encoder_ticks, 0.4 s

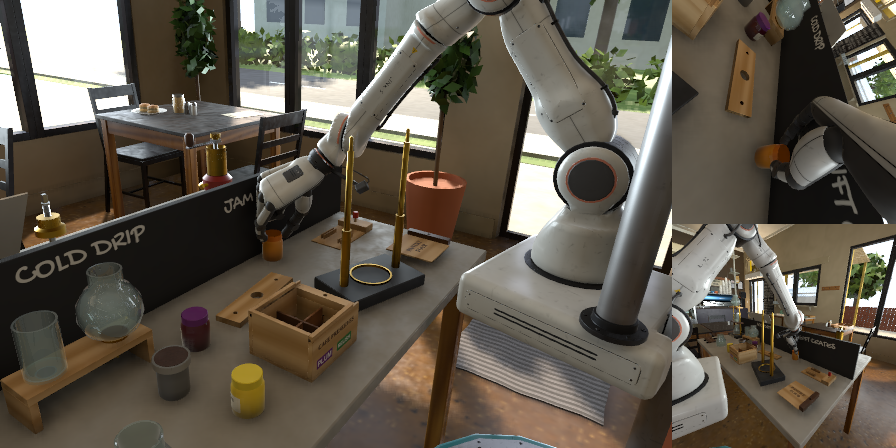R joints -12 30 112 81 31 -163, 652 227 849, 41 -5 -91, 18 98 3, 19, tips 22 38 176, 22 95 177, 9 62 93, -14 58 83, -30 58 75. Torso joints 514. Base. Camera -212 884 1322, 66 -65 -38, -69 -72 4
1910,2385,3327,2966,2403,199,19,22,38,176,22,95,177,9,62,93,-14,58,83,-30,58,75,514,0,0,2048

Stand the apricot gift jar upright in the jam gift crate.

1908,2324,3335,2864,2407,313,4,23,58,171,24,76,172,9,63,89,-15,60,80,-30,58,73,514,0,0,2048
